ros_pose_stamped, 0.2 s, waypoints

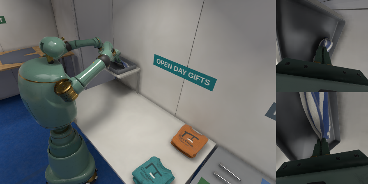R 651 46 377, 62 2 -79, 79 2 62, 5. L 645 218 380, 63 2 -78, 78 4 63, 3. Base. Camera -167 -1104 997, 57 60 -56, 75 -66 5
right_pose: {position: {x: 0.6505, y: 0.0463, z: 0.3773}, orientation: {x: 0.661, y: 0.676, z: 0.234, w: 0.227}}
right_gripper: {position: 0.0047}
left_pose: {position: {x: 0.6451, y: 0.2176, z: 0.3802}, orientation: {x: 0.653, y: 0.681, z: 0.236, w: 0.232}}
left_gripper: {position: 0.0032}
base: {forward: 0.0000, left: 0.0000, turn_left: 0.000}

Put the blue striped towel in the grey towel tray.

right_pose: {position: {x: 0.6209, y: 0.0473, z: 0.3428}, orientation: {x: 0.678, y: 0.694, z: 0.172, w: 0.170}}
right_gripper: {position: 0.0043}
left_pose: {position: {x: 0.6154, y: 0.2186, z: 0.3459}, orientation: {x: 0.672, y: 0.700, z: 0.172, w: 0.171}}
left_gripper: {position: 0.0007}
base: {forward: -0.0005, left: 0.0001, turn_left: 0.000}
